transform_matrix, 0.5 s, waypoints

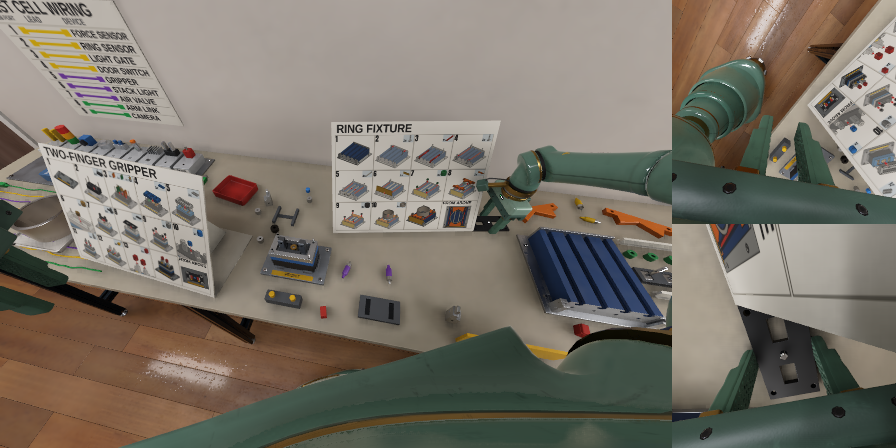R 417 -575 13, 0 0 -100, 97 -24 0, 55. L 304 290 296, -1 0 -100, 100 -3 -1, 24. Base. Camera 126 -19 551, 59 -15 -80, -25 -97 0
right matrix: 0.240 0.971 -0.005 0.417 0.971 -0.240 -0.003 -0.575 -0.004 -0.004 -1.000 0.013; gripper: 0.055
left matrix: 0.031 0.999 -0.010 0.304 1.000 -0.031 -0.002 0.290 -0.002 -0.009 -1.000 0.296; gripper: 0.024
base: 0.000 0.000 0.000

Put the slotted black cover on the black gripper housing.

right matrix: 0.240 0.971 -0.005 0.407 0.971 -0.240 -0.002 -0.598 -0.004 -0.004 -1.000 0.124; gripper: 0.045
